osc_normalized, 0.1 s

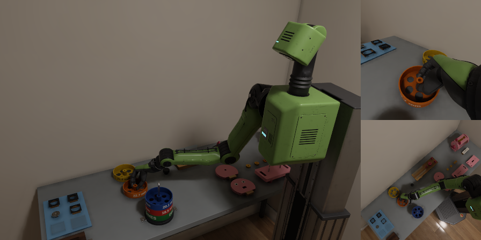R 578 -332 30, 37 26 -89, 57 -82 0, 13, tips 15 35 123, 23 64 125, 6 63 124, -10 41 58. Base. Camera 577 782 904, -17 -89 -43, -98 17 2

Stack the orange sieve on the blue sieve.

[0.002, 0.002, 0.008, 0.000, 0.000, 0.000, 1.00, 0.000, 0.000, 0.000, 0.000, 0.000, 0.000, 0.000, 0.000, 0.000, 0.000, 0.000, 0.000, 0.000, 0.000, 0.000]
